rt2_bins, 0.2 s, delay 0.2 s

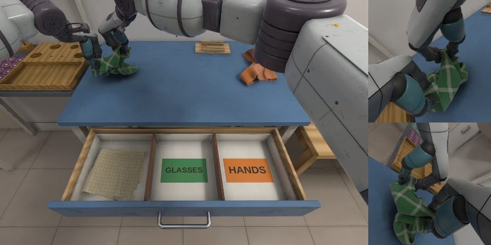R 932 255 225, 31 -5 -95, 35 93 7, 0, tips 22 50 152, 30 69 154, 5 68 154. L 868 348 199, 0 0 -100, -100 2 0, 1, tips 21 -47 152, 29 -68 154, 6 -68 154. Base. Head 0 50. Camera 232 1 598, 64 0 -77, 0 -100 0

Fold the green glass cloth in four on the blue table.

0 117 105 152 131 133 114 255 128 128 128 128 128 128 128 128 128 121 111 156 128 129 123 255 128 128 128 128 128 128 128 128 128 128 128 128 128 128
